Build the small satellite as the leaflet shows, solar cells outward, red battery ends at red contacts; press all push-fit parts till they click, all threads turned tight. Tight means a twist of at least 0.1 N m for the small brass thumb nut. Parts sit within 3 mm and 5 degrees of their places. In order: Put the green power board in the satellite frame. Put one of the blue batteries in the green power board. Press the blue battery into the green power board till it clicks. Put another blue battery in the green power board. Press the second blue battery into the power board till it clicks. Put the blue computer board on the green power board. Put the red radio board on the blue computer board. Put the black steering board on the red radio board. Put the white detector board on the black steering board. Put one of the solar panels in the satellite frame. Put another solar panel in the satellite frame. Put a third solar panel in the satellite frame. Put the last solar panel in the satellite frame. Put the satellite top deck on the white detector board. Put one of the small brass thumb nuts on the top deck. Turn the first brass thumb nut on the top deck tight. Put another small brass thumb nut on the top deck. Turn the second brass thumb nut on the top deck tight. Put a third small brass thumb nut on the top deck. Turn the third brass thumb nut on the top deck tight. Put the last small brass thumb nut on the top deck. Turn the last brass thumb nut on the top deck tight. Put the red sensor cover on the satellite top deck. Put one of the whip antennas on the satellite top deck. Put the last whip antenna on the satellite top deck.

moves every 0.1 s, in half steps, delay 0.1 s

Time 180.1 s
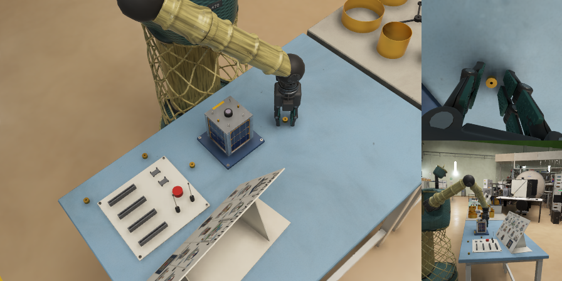C555 R540789469500600500600500493028e449653458

hold
hold
hold
hold
R500480500
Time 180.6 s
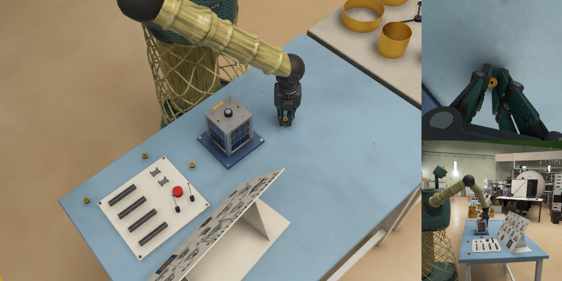C555 R540789469500600501600500493013e449653458

R499456502e478484504
R492428502500496500500e458472508
R484410499500492500500e445464513
R469398496500484500500e425460514
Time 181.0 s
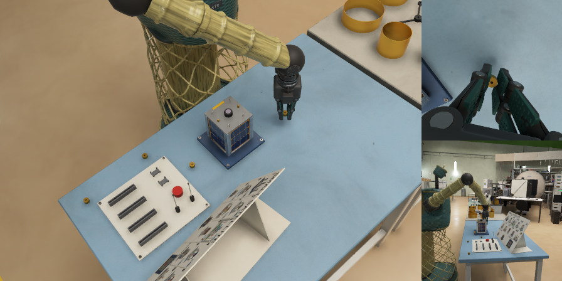C555 R538775468501600500600499496013e441647460

R453396497500476500500e409466513
R431402494501466503500e392476509
R415414490501458503500e380488505
R404428488502450501500e370500506
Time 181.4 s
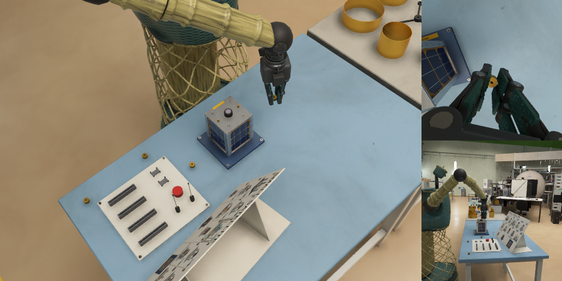C555 R525755467501600500598499520013e418641462

R399436489502448501500e366510508
R400442490499448502500e371518511
R405452491499450502500e383524512
R420486494501458503500e409532506
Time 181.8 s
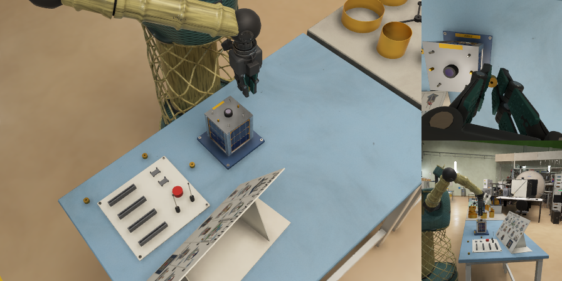C555 R506743465501600500586499552013e396643463

R438522494501468503500e439534497
R466540494501482503500e472528491
R488538497e497518491
R499522502499498502500
